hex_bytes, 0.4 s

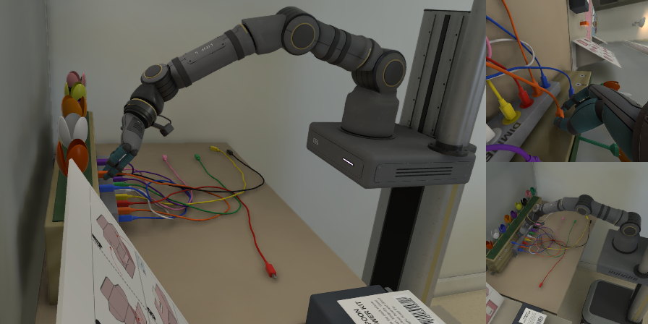R -232 309 767, -61 76 -20, 31 0 -95, 3, tips 16 28 104, 18 50 106, 5 38 52. Base. Camera 413, 3 33 94, 100 -10 0

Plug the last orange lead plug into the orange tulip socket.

79481166B7DF8CA962E378007E38018038487FB800800800800800800
